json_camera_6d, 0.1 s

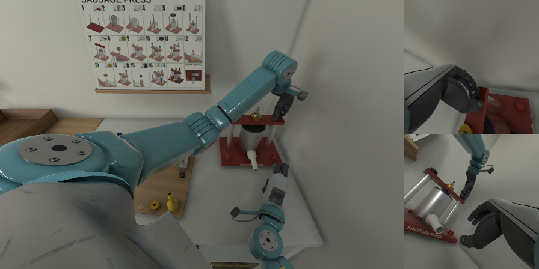R 239 136 546, 34 -12 93, 37 -90 -25, 40, tips 15 19 124, 21 74 125, 4 74 125. L 288 -75 610, -1 74 67, -72 46 -52, 38, tips 15 -20 124, 24 -73 125, 6 -73 126. Base. Head 47 42. Camera 552, 0 -74 -67
{"right": {"position": [0.239, 0.136, 0.546], "rotation": [-0.868, -0.426, 0.256, 0.366, -0.896, -0.250], "gripper": 0.040, "thumb": [0.015, 0.019, 0.124], "index": [0.021, 0.074, 0.125], "middle": [0.004, 0.074, 0.125]}, "left": {"position": [0.288, -0.075, 0.610], "rotation": [0.695, 0.485, -0.530, -0.718, 0.461, -0.520], "gripper": 0.038, "thumb": [0.015, -0.020, 0.124], "index": [0.024, -0.073, 0.125], "middle": [0.006, -0.073, 0.126]}, "base": [0.000, 0.000, 0.000], "head": [0.827, 0.739]}

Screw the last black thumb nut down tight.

{"right": {"position": [0.239, 0.136, 0.546], "rotation": [-0.868, -0.426, 0.256, 0.366, -0.896, -0.250], "gripper": 0.040, "thumb": [0.015, 0.019, 0.124], "index": [0.021, 0.074, 0.125], "middle": [0.004, 0.074, 0.125]}, "left": {"position": [0.289, -0.075, 0.610], "rotation": [0.934, 0.245, -0.260, -0.357, 0.627, -0.692], "gripper": 0.034, "thumb": [0.015, -0.024, 0.124], "index": [0.024, -0.070, 0.125], "middle": [0.006, -0.069, 0.126]}, "base": [0.000, 0.000, 0.000], "head": [0.826, 0.739]}
